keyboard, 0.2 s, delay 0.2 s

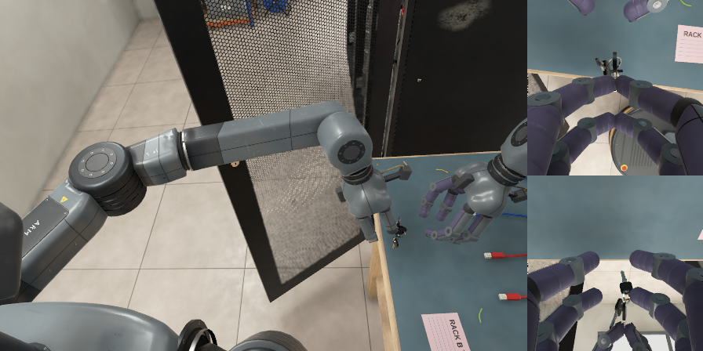R 275 729 436, -45 89 1, -3 0 -100, 30, tips 22 -25 176, 22 25 176, -22 25 176, -22 -24 176. L 149 711 426, 29 95 -11, 4 -13 -99, 0, tips 22 7 175, 22 -8 175, -22 -7 175, -22 7 175. Camera 854, -12 75 65, 99 16 0

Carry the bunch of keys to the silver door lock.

L> d2 w8 i12 e12 l4
